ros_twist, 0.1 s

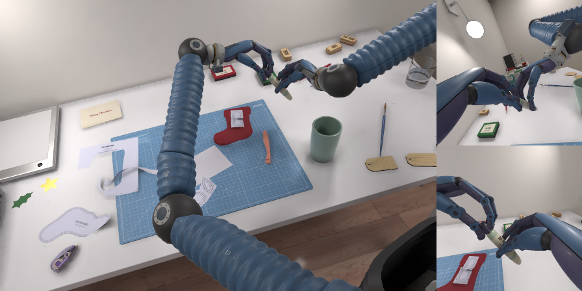R 778 -95 143, 58 45 -68, 69 -71 11, 22, tips 15 25 145, 23 62 143, 5 61 143, -11 59 138. L 809 -60 188, -43 -50 -76, -10 86 -51, 15, tips 15 -27 145, 23 -57 142, 6 -58 143, -10 -51 138. Camera 102 472 850, 60 -29 -74, -52 -85 -9

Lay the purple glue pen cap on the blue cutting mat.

right_twist: {linear: {x: 0.000, y: 0.000, z: 0.000}, angular: {x: 0.00, y: 0.00, z: 0.00}}
right_gripper: {position: 0.007}
right_thumb: {thumb_x: 0.000, thumb_y: 0.000, thumb_z: 0.000}
right_index: {index_x: 0.000, index_y: 0.000, index_z: 0.000}
right_middle: {middle_x: 0.000, middle_y: 0.000, middle_z: 0.000}
right_ring: {ring_x: 0.000, ring_y: 0.000, ring_z: 0.000}
left_twist: {linear: {x: -0.008, y: 0.001, z: 0.003}, angular: {x: 0.38, y: 0.39, z: 0.63}}
left_gripper: {position: 0.000}
left_thumb: {thumb_x: 0.000, thumb_y: 0.000, thumb_z: 0.000}
left_index: {index_x: 0.000, index_y: 0.000, index_z: 0.000}
left_middle: {middle_x: 0.000, middle_y: 0.000, middle_z: 0.000}
left_ring: {ring_x: 0.000, ring_y: 0.000, ring_z: 0.000}
